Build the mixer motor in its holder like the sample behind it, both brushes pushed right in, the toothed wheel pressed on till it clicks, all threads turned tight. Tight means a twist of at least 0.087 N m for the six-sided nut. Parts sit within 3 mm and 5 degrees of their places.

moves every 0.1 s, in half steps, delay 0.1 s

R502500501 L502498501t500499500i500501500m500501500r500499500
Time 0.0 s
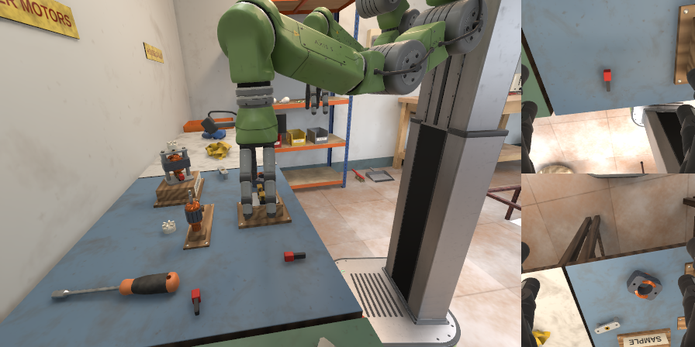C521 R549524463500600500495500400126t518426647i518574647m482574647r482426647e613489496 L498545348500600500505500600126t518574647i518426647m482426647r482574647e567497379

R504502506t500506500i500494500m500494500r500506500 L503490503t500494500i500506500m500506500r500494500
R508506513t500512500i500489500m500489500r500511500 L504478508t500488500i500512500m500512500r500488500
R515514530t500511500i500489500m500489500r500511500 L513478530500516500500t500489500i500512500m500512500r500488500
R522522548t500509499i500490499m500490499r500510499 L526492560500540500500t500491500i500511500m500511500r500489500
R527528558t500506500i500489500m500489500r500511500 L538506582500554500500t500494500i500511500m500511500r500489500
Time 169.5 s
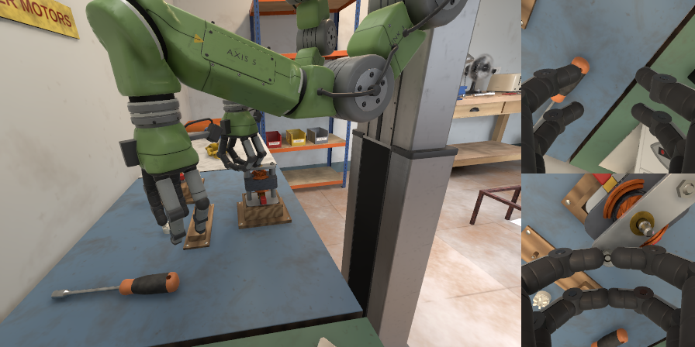C521 R485551392500600500568500427004t518490629i518510630m482506628r482494628e534507449 L466547328500600500562500422045t518530646i518469647m482470646r482530647e537504351

R492500517500618500500t500506498i500491496m500495498r500505498
R496500518500616500500t500501500i500497499m500501501r500499501
R500500518502618500500t500500501i500499500m500503502r500497502
R504502518502618500500i500500499m500504502r500496502
R506502517500612500500
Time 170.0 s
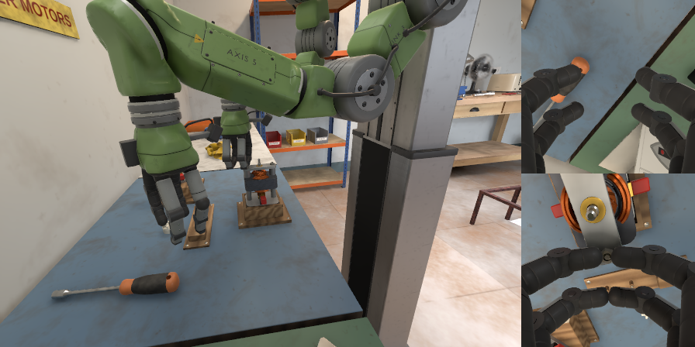C521 R484551396500600500466500406006t518488631i518511631m482508630r482491630e535511450 L466547328500600500562500422045t518530646i518469647m482470646r482530647e537504351

R509500513500594500500t500502499i500498499m500501500r500499500
R509500509500572500500m500499499r500501499
R508502505500546500500t500501500i500499500m500499500r500501500
R504502504500524500500t500499500i500501500m500501500r500499500
R502500502500510500500t500498500i500502500
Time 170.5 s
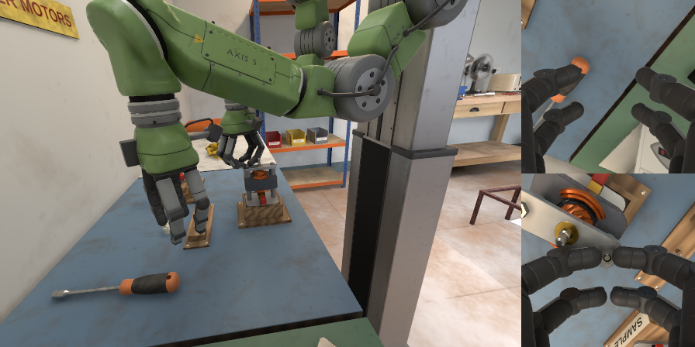C521 R486551398500600500419500441007t518488631i518511630m482509630r482491630e536513451 L466547328500600500562500422045t518530646i518469647m482470646r482530647e537504351

R500500500500488500500t500497500i500503500m500503500r500497500
R497500494500442500500t500497500i500503500m500503500r500497500
R493500489500400502500t500497500m500503500r500497500
R493500487500384502500t500497500
R497500486500384500500e495480493
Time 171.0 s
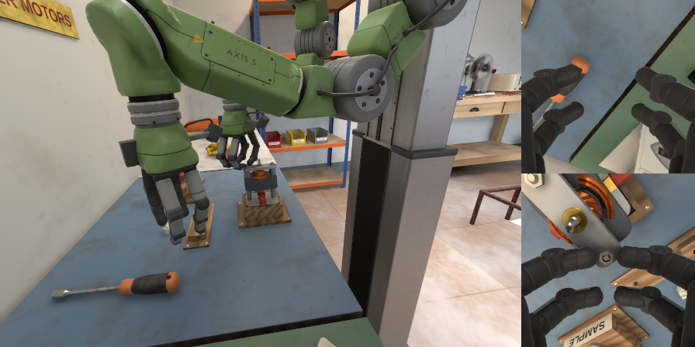C521 R484552396500600500467500405015t518484630i518515630m482513630r482487630e535512450 L466547328500600500562500422045t518530646i518469647m482470646r482530647e537504351

R502498484500384500500t500498501m500501500r500499500
R505498484500382502500
R509500485500382502500t500500501m500501500r500499500
R511500487500386500500t500505500i500496500m500497501r500503501
R513500491500396500500t500506500i500495500r500504501
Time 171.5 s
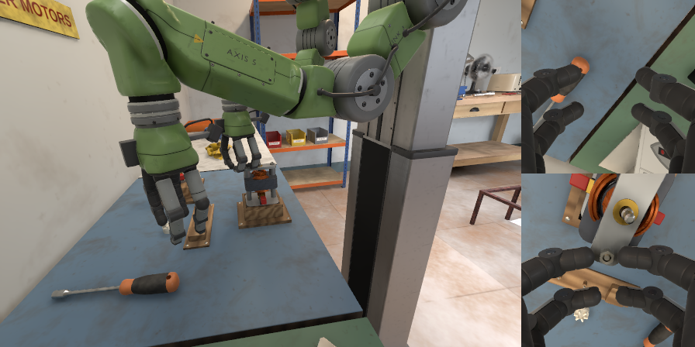C521 R486552392500600500569500427014t518484631i518514630m482513630r482486630e534507449 L466547328500600500562500422045t518530646i518469647m482470646r482530647e537504351

R513500495500418500500t500505500
R508500499500454500500t500501499i500498499m500498499r500502499
Rt500504497i500493496m500493496r500506496
Rt500507495i500488492m500489492r500511492
Rt500508495i500488492m500489493r500511493
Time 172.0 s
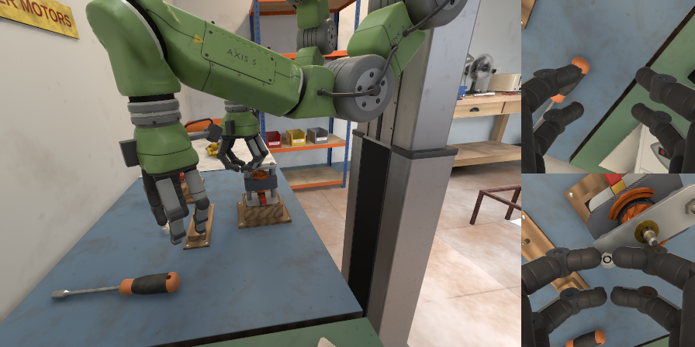C521 R487552391500600500591500459005t518489629i518510629m482506628r482494628e535506449 L466547328500600500562500422045t518530646i518469647m482470646r482530647e537504351

Rt500508496i500488493m500491495r500509495
R500498502498516500500t500507498i500489495m500492497r500507497
R493498505498558500500t500505498i500492496m500495498r500505498
R489500509500598500500t500502500i500495498m500499500r500501500
R489500511500614500500
